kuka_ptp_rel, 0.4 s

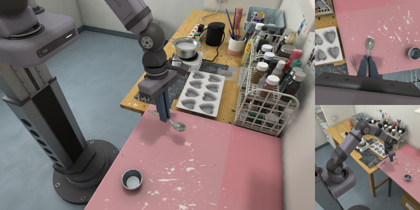R joints -1 51 90 -6 30 22, 578 -7 89, 17 -5 -98, -29 -96 0, 8. Torso joints 842. Camera 726 -419 581, -28 65 -71, 92 38 -1

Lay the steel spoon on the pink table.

PTP_REL {A1 7.95, A2 5.14, A3 -2.20, A4 2.10, A5 -3.32, A6 -7.23}
GRIP(0.2)
